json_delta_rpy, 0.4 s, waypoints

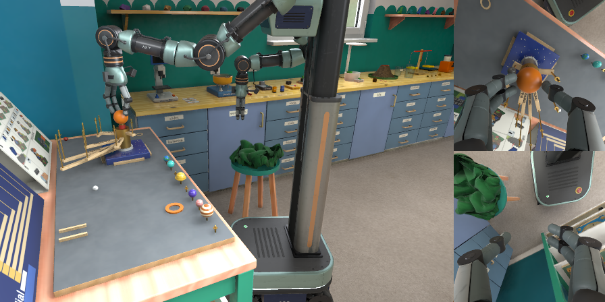R 175 -255 46, 0 -3 -100, 13 99 -3, 60, tips 0 -39 146, 12 38 146, -12 38 146. L 620 154 181, 0 0 -100, -77 64 0, 40, tips 0 29 145, 12 -28 147, -12 -28 146. Base. Camera 291 1215 477, -3 -92 -39, -100 3 1

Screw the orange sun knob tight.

{"right": {"position": {"x": 0.1, "y": 0.1, "z": 0.0}, "thumb": {"thumb_x": 0.0, "thumb_y": 0.2, "thumb_z": 0.1}, "index": {"index_x": 0.0, "index_y": 0.5, "index_z": 0.1}, "middle": {"middle_x": 0.0, "middle_y": 0.5, "middle_z": 0.1}}, "left": {"position": {"x": -0.7, "y": -0.7, "z": 0.0}, "rotation": {"roll": -0.2, "pitch": -0.3, "yaw": 54.6}, "thumb": {"thumb_x": 0.0, "thumb_y": -0.6, "thumb_z": -0.1}, "index": {"index_x": 0.0, "index_y": -0.6, "index_z": 0.0}, "middle": {"middle_x": 0.0, "middle_y": 0.3, "middle_z": 0.0}}, "base": {"forward": 0.0, "left": 0.1, "turn_left": 0.0}}
